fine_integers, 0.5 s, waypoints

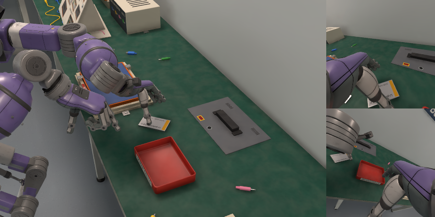R 497 -306 174, 0 0 -100, 100 0 0, 72, tips 15 -12 123, 16 105 124, 6 45 83, -10 41 80. L 653 -93 60, 40 -15 -91, -38 -92 -2, 96, tips 15 12 123, 21 -106 124, 4 -106 125, -12 -107 122. Base. Camera 647 -1016 768, 3 80 -61, 100 -5 -2
49736,-30616,17411,22220,22209,-3,7230,1505,-1216,12303,1564,10504,12396,582,4525,8255,-1008,4082,7985,65300,-9311,6036,29456,-5881,6574,9600,1550,1210,12303,2056,-10599,12408,407,-10612,12543,-1240,-10702,12176,0,0,0

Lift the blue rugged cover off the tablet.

49740,-30615,17410,22219,22210,-2,5814,1512,-231,12398,1543,9032,12480,580,4384,7413,-983,4041,6614,64842,-8672,7428,29425,-6298,6420,8366,1550,-290,12403,2056,-9599,12508,408,-9612,12543,-1240,-9602,12176,-16,-9,1
